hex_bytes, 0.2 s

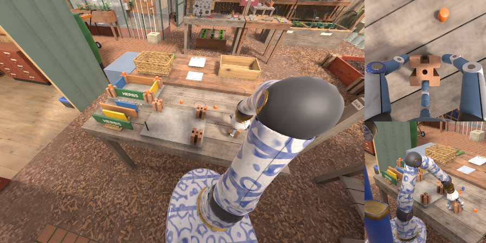R 325 582 431, 24 93 28, 36 18 -92, 78, tips 0 -47 146, 41 24 146, -41 23 147. Base. Camera 642, 0 77 64, 100 0 0

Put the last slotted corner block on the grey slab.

7FF8038078008008007478008008007F27F88008157F9800800800800
